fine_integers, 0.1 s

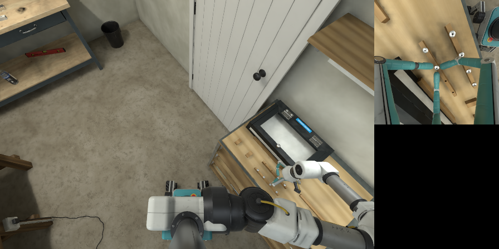R 180 -532 838, 0 1 -100, 41 91 1, 18, tips 0 -15 167, 13 8 167, -13 8 168. Base. Camera 35 -12 1950, 40 1 -92, 1 -100 -1
18004,-53210,83811,-6630,-30699,-155,1772,0,-1540,16742,1290,800,16716,-1313,766,16778,0,0,0

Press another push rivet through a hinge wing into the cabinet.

18086,-53230,83694,-6634,-30704,-153,1756,0,-1474,16658,1264,804,16642,-1303,768,16786,12,-16,0
